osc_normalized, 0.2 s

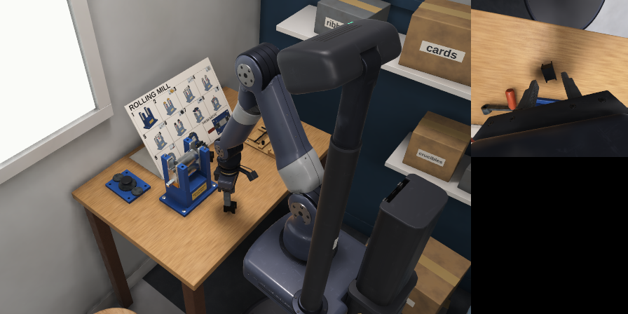R 386 -13 72, 0 0 -100, -51 86 0, 49. Base. Camera -315 681 1171, 51 -52 -68, -72 -69 0

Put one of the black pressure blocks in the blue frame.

[0.001, -0.001, -0.088, 0.000, 0.000, 0.000, 0.12, 0.000, 0.000, 0.000]
